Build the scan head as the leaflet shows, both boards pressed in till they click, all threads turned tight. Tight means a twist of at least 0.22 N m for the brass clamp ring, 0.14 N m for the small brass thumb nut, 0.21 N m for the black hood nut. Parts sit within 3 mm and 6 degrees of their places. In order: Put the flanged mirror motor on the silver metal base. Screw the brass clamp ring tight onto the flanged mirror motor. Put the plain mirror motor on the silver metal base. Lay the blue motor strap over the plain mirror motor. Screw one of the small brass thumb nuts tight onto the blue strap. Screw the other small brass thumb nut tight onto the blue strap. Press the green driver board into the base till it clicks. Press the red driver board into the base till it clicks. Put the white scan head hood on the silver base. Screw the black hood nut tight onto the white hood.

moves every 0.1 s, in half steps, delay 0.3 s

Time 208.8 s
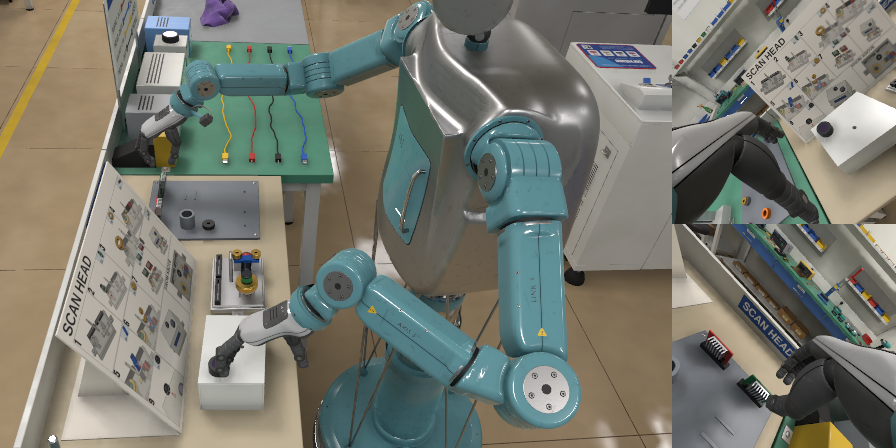C540 R416715557500600500402500478028t515525624i521568625m504568625e507670588 L490694399499600500599501512096t515512623i521394624m504393625e578663370

R502542492500510500500
R501528498
R500514500
hold
hold
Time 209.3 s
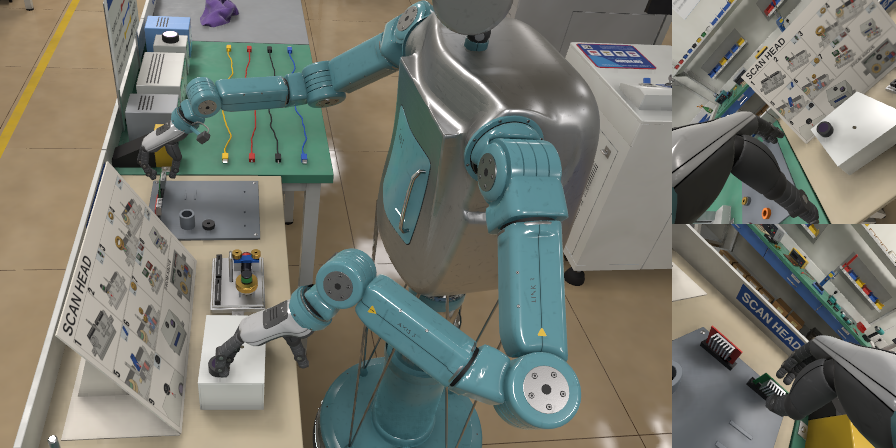C540 R416724554500600500401500489028t515525624i521568625m504568625e508674584 L490695399499600500599501512096t515512623i521394624m504393625e578663370

hold
Rt500506500i500497500m500495500
hold
Ri500496500m500495500
Rt500504500i500497500m500495500
Rt500504500i500496500m500495500
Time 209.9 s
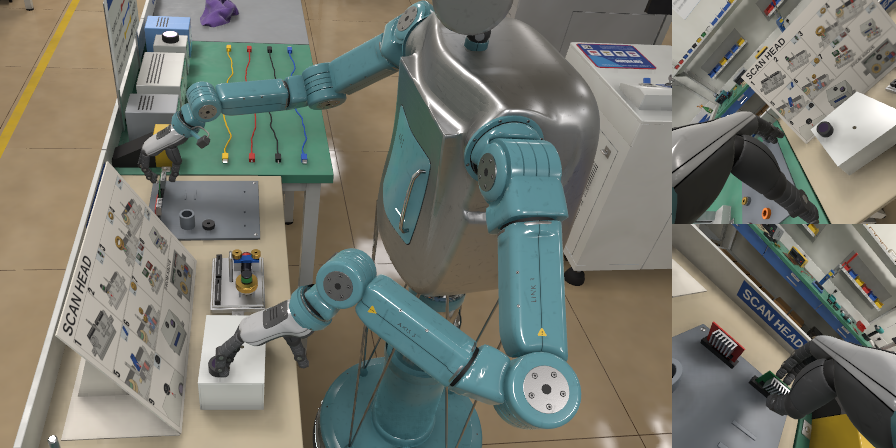C540 R416726554500600500401500489021t515529624i521566625m504565625e508674583 L490695399499600500599501512096t515512623i521394624m504393625e578663370

Rt500504500i500496500m500495500
Rt500504500i500496500m500495500
Rt500499500i500496501m500500499
Ri500496500m500501499
Rt500503499i500500499m500498499
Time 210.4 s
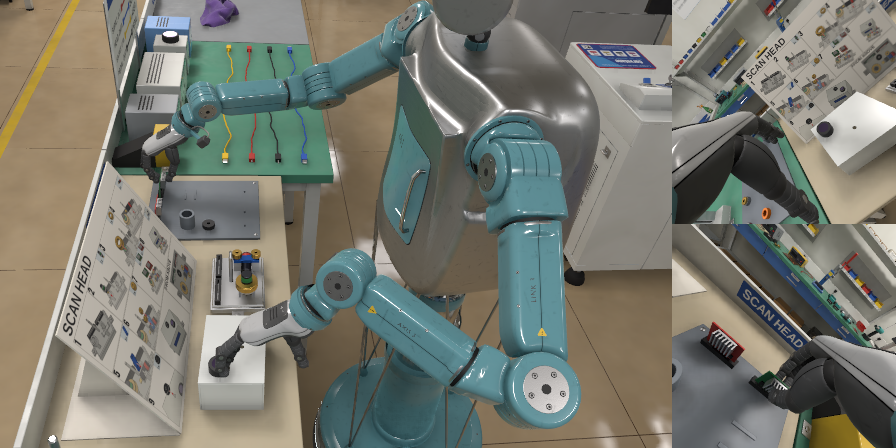C540 R416725554500600500401500489011t515534625i521560625m504559626e508674583 L490695399499600500599501512096t515512623i521394624m504393625e578663370

Rt502524491i500487494m500490497
Rt506543477i499474486m501484493
Rt509552462i498465478m501479488
Rt509551464m501479488
hold
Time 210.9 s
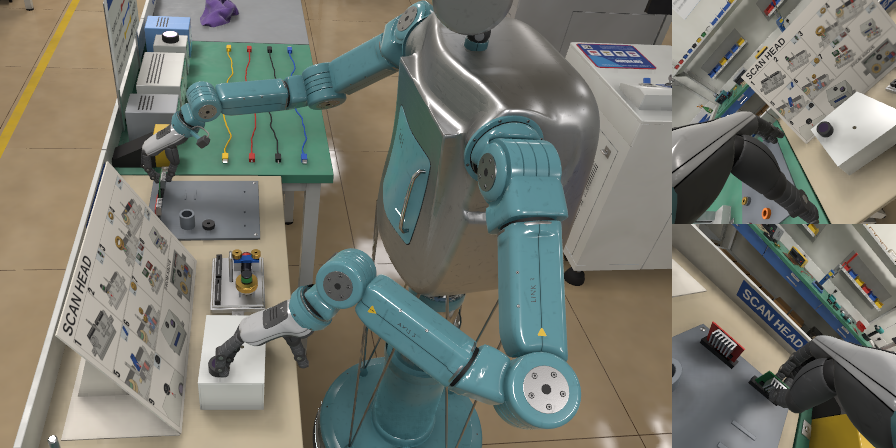C540 R416725554500600500401500489007t515536624i521558625m504558625e508674583 L490695399499600500599501512096t515512623i521394624m504393625e578663370

hold
hold
R500490500
R500476500
R501456498
R503440495
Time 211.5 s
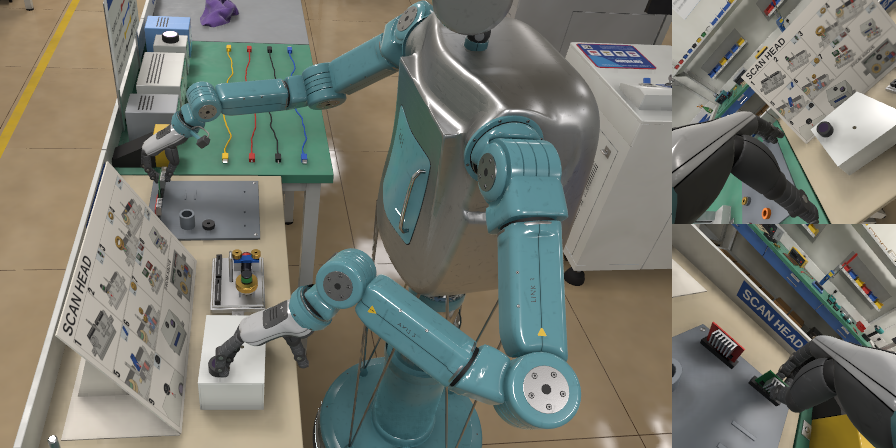C540 R416725554500600500401500489006t515537624i521558625m503558625e508674584 L490695399499600500599501512096t515512623i521394624m504393625e578663370

R508432486
R515432476
R524440456
R537448436
R547468419500498500500
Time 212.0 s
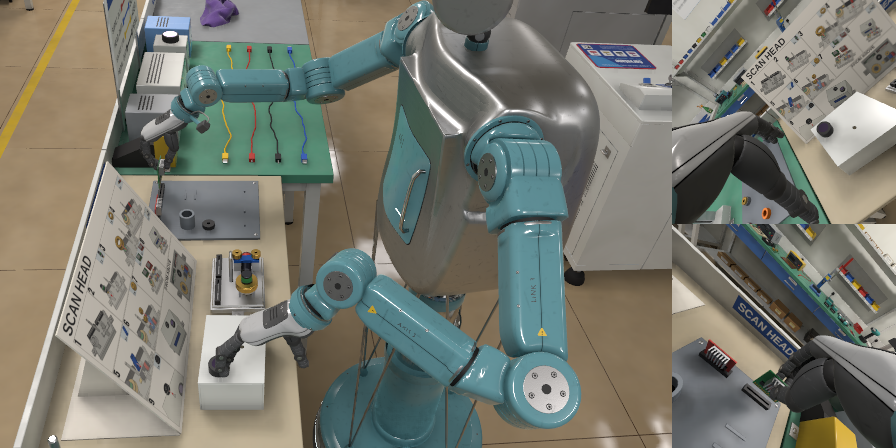C540 R417712552500600500401500489006t516537624i521558625m503558625e507671586 L490695399499600500599501512096t515512623i521394624m504393625e578663370

R551484412
R552496407500498500500i498465479m502478487
R552500407
R554502407501496498500
R554500407e496516453
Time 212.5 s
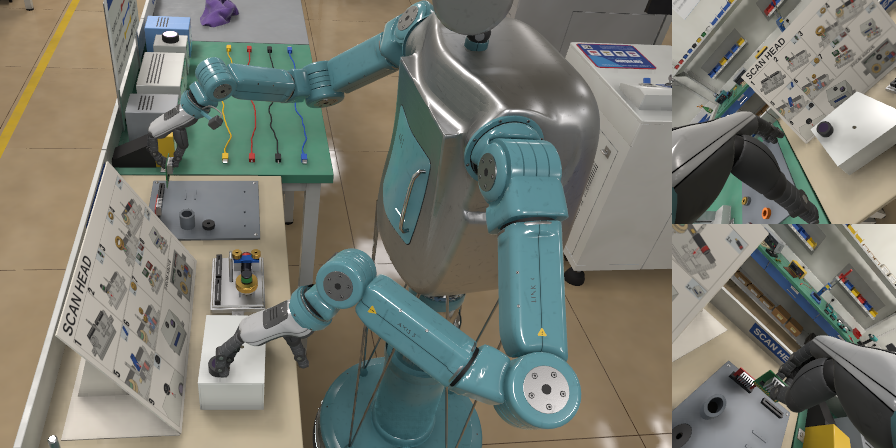C540 R428702533499600500401499488006t516537624i521558625m503558625e506674580 L490695399499600500599501512096t515512623i521394624m504393625e578663370

R552498407498498499500e495514450
R552500407498498499500
R553500408
R553500408500498500500
R553500408500496500500
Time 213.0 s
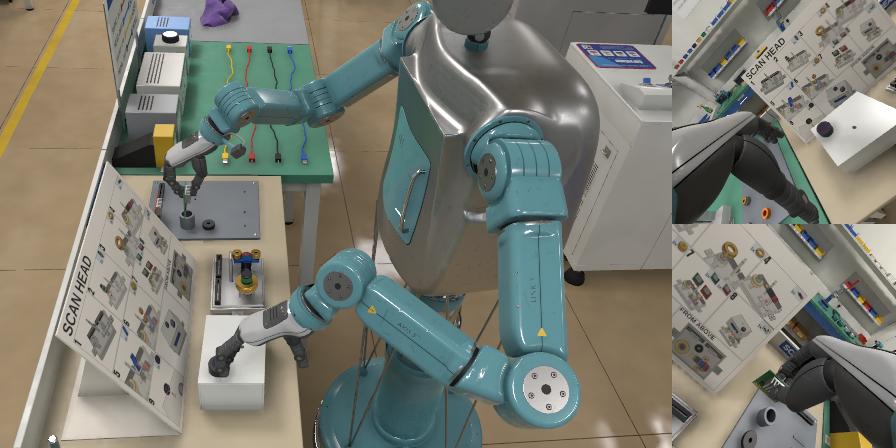C540 R442702508500600500401500486006t516537624i521558625m504558625e506679567 L490695399499600500599501512096t515512623i521394624m504393625e578663369

R553504408
R549518415
R543534425500498500500
R529550448e518510471
R517556473
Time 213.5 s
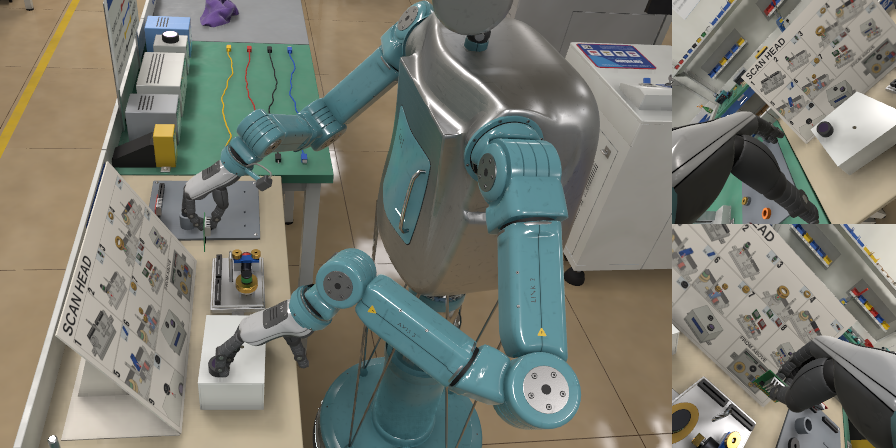C540 R456703483500600500401500484006t516537624i521558625m504558625e508682549 L490694399499600500599501512096t515512623i521394624m504393625e578663369

R506548490
R501532498
R500516500
hold
hold
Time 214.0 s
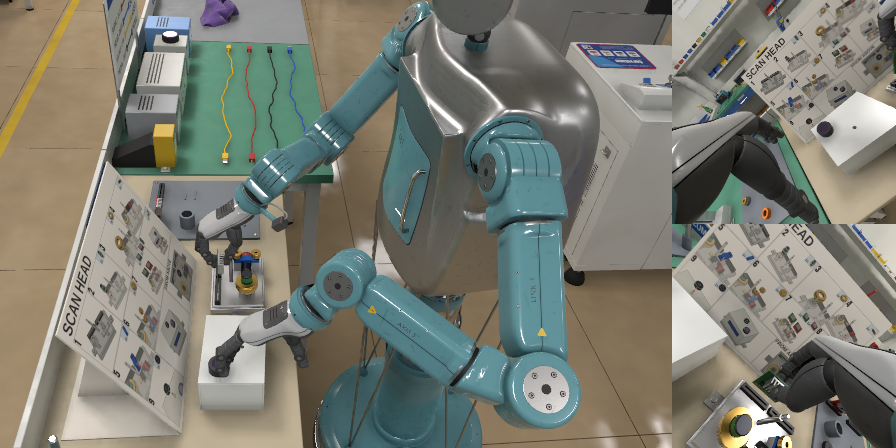C540 R462715474500600500401500483006t516537624i521558625m504558625e512685545 L490694399499600500599501512096t515512623i521394624m504393625e578663370

hold
Rt507550464i498466479
hold
hold
R499502502500502500500
R497506501500504500500
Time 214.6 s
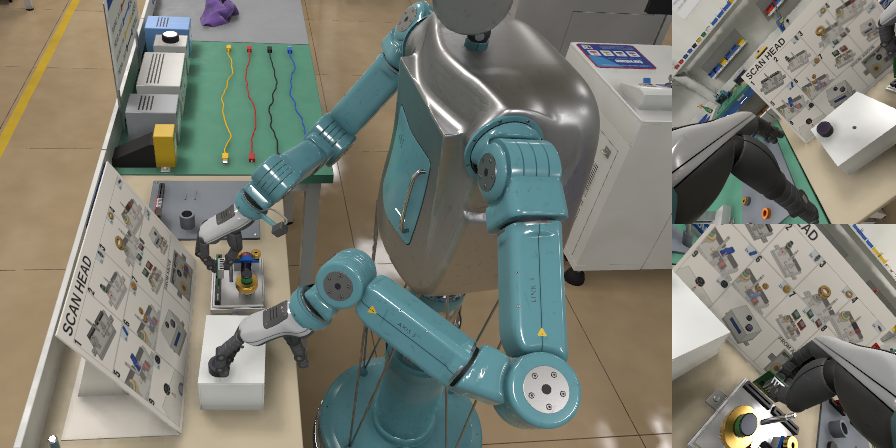C540 R462716474500600500401500483006t515537624i521558625m504558625e512685545 L490695399499600500599501512096t515512623i521394624m504393625e578663370

R498510499500504500500
R501510498
R500512500m501477486
R500512500
R500512500
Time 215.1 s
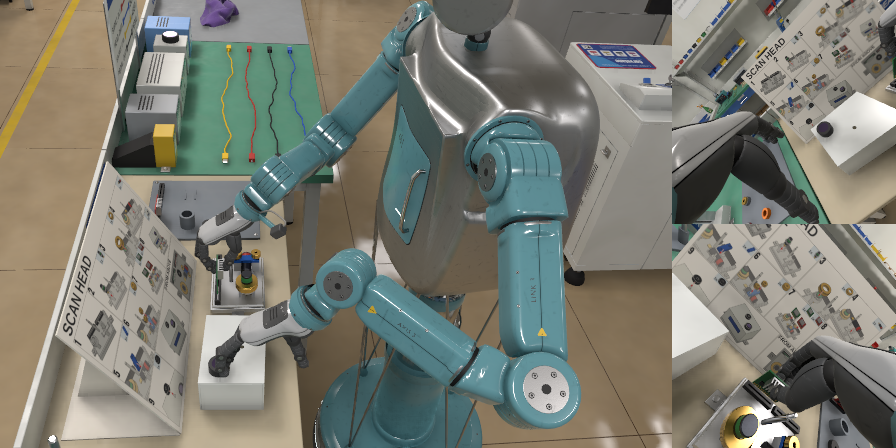C540 R462718474500600500401500485006t515537624i521558625m504558625e513686544 L490695399499600500599501512096t515512623i521394624m504393625e578663370

R500512500
R500510500
R500506500
hold
hold
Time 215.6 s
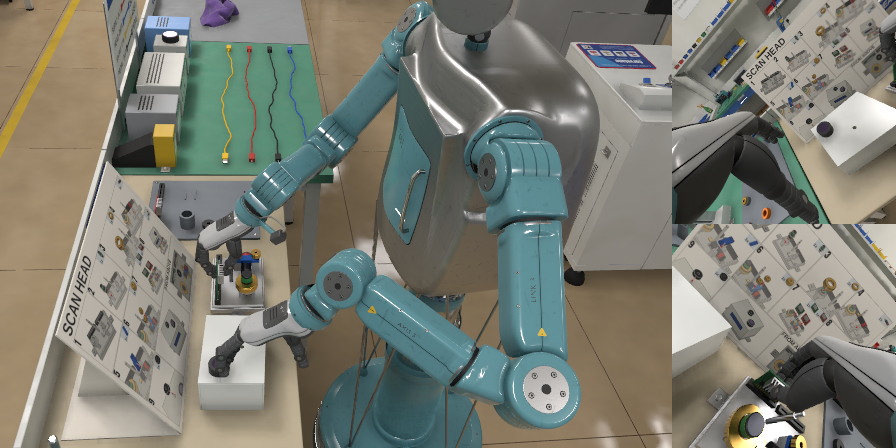C540 R462721474500600500401500485006t515537624i521558625m504558625e514686544 L490695399499600500599501512096t515512623i521394624m504393625e578663369

hold
R500506500
R500510500
R500514500
R500516500
R500518500
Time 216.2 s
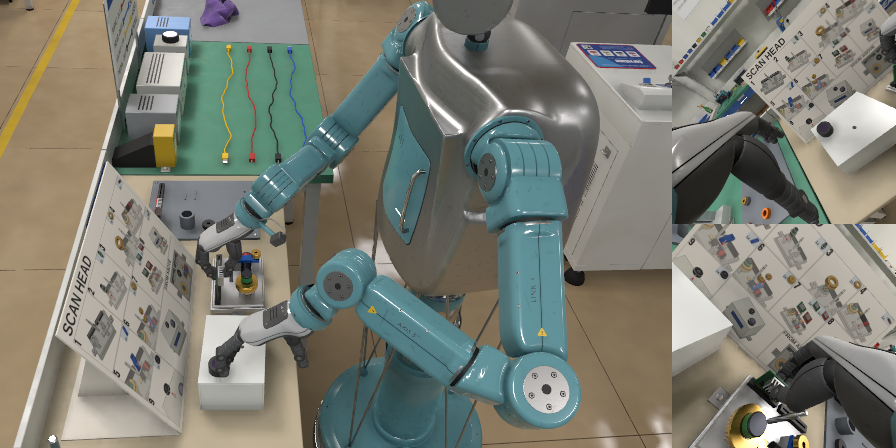C540 R462722474500600500401500485006t515537624i521558625m504558625e514686545 L490695399499600500599501512096t515512623i521394624m504393625e578663370

R500522500
R502522501
Rt509550463m501480489
R501522503
hold
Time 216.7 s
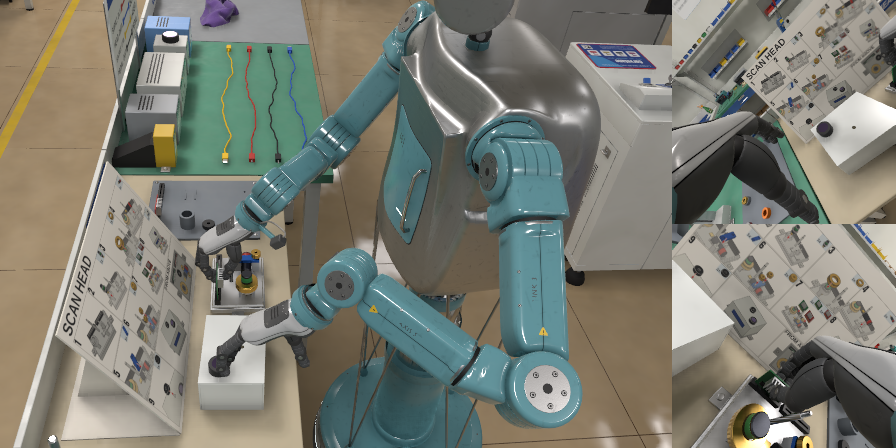C540 R461723473499600499401499485006t515537624i521558625m504558625e514687544 L490694399499600500599501512096t515512623i521394624m504393625e578663370

hold
R501524503
hold
R501526503
R501528503
R501528503
hold
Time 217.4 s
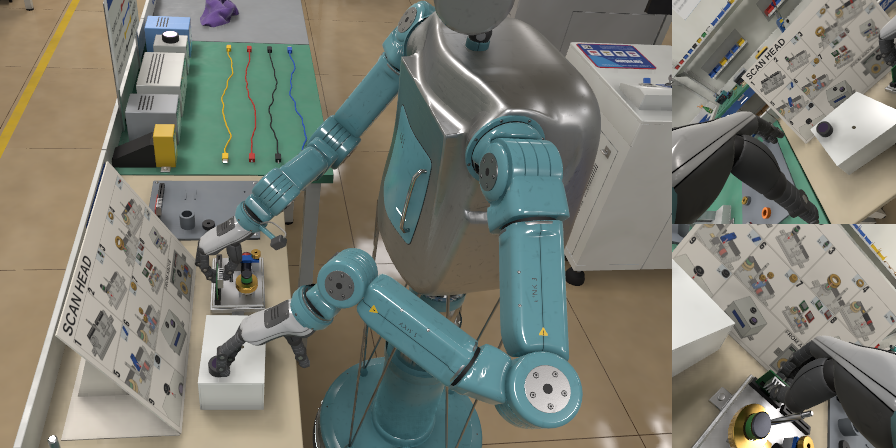C540 R461723473499600499401499485006t515537623i521558625m503558625e514687544 L490694399499600500599501512096t515512623i521394624m504393625e578663370

hold
R502518501
R502510501
R500502500
R500496500
R500494500
hold
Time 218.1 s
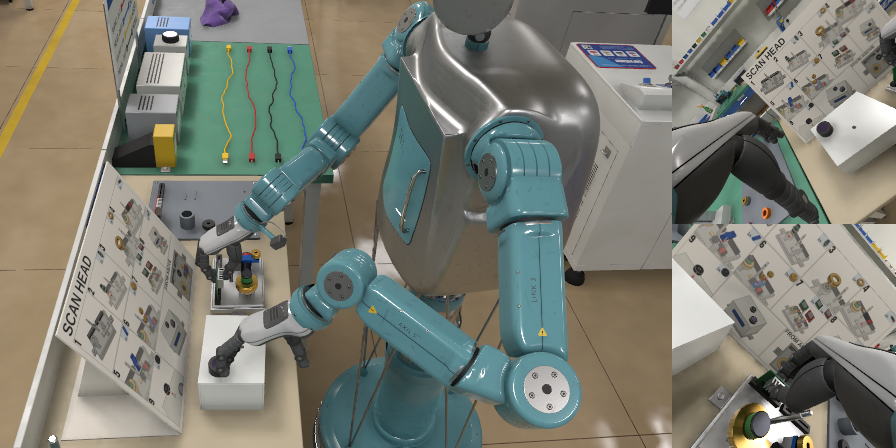C540 R461723474500600500401500485006t515537623i521558625m503558625e514687544 L490695399499600500599501512096t515512623i521394624m504393625e578663369

hold
Rt503529486i499481491m501489495
Rt500499500i500499500m500499500
Ri500501500m500501500
R500496500t500499500i500501500m500501500
R500498500t500500499i500502499m500502499
Rt500499499m500502499
